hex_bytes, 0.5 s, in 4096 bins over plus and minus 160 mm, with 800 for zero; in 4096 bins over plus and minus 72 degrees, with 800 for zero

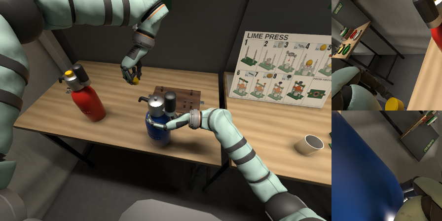R -44 385 296, -75 -1 66, -66 -1 -75, 50, tips 8 9 105, 15 78 105, 3 66 105. L -115 306 378, 0 100 1, 65 -1 76, 9, tips 14 -24 104, 15 -53 105, 5 -38 53. Base. Head 12 43. Camera 558, -2 78 62, 100 3 0

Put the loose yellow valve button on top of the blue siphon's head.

80080080080080080090F80080080080080080080080080033976F5B97FB80653EFFF800800800800800800800800800800800800800800
